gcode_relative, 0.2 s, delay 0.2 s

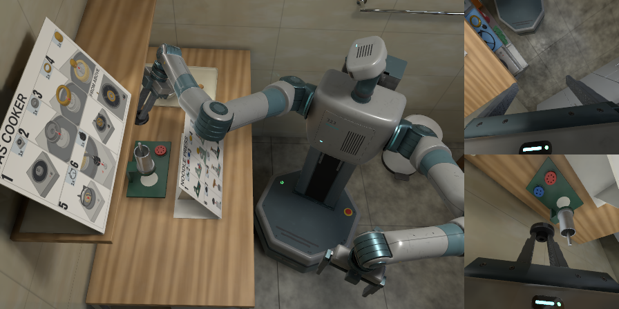R 382 -715 308, 50 -28 -82, 48 88 0, 30. L 646 160 347, 0 0 -100, 0 100 0, 128. Base. Camera 1101 -14 1505, -50 -22 -84, -45 89 4

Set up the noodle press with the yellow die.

T1 G91 G1 X28.8 Y18.6 Z9.4 A0.0 B0.2 C0.5 S22.3
T2 G91 G1 X-0.2 Y0.4 Z0.1
